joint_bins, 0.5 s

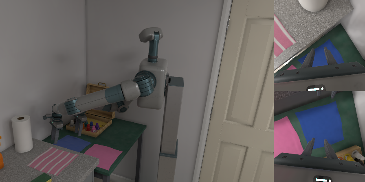R joints 29 5 -38 87 20 -98 -11, 606 -41 105, 14 6 -99, 76 -65 6, 42. L joints 70 13 -101 59 -109 64 -76, 729 108 104, 14 6 -99, 76 -64 6, 42. Torso joints 940. Base. Camera -82 1504 1073, 14 -93 -34, -98 -17 6

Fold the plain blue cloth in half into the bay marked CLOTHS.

148 135 115 78 152 146 57 84 113 123 137 111 139 128 171 84 128 128 128 128
